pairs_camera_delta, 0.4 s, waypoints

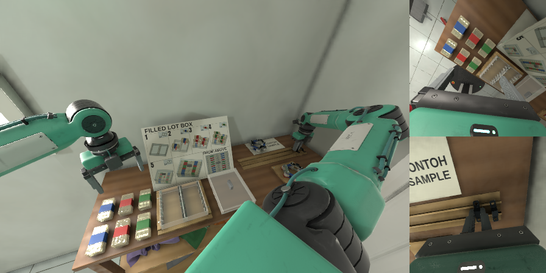R 579 75 864, 0 81 58, 95 -17 24, 14. L -260 128 430, 0 82 58, 73 -40 56, 110. Base. Camera 589, 0 -81 -58

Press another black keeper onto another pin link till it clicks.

R: position x=+0 y=-3 z=-2 grip=-14 | L: rotation rx=+0.1 ry=+0.0 rz=+0.0
